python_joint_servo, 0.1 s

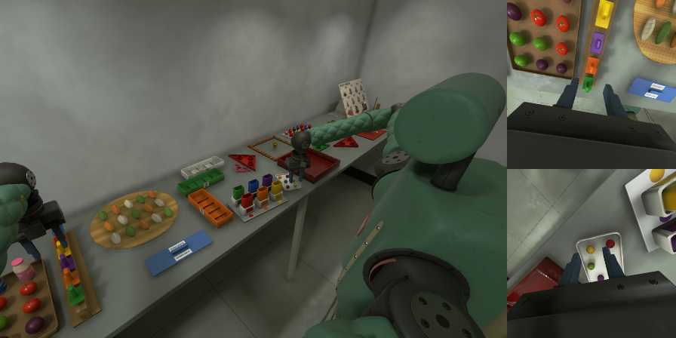R joints 57 95 -67 139 84 -81 -88, 451 -465 850, 0 0 -100, 74 67 -1, 40. L joints 98 49 -92 87 -85 94 16, 869 351 1003, 0 0 -100, -37 -93 0, 46. Torso joints 574. Base. Camera 227 491 1515, 36 -76 -54, -90 -44 2
right.servo_j([0.994, 1.654, -1.175, 2.418, 1.459, -1.420, -1.528])
right.gripper.move(0.040)
left.servo_j([1.714, 0.864, -1.608, 1.525, -1.486, 1.641, 0.281])
left.gripper.move(0.046)
torso.move(0.574)
base.move(0.000, 0.000, 0.000)

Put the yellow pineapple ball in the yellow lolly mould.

right.servo_j([0.991, 1.659, -1.177, 2.418, 1.455, -1.413, -1.546])
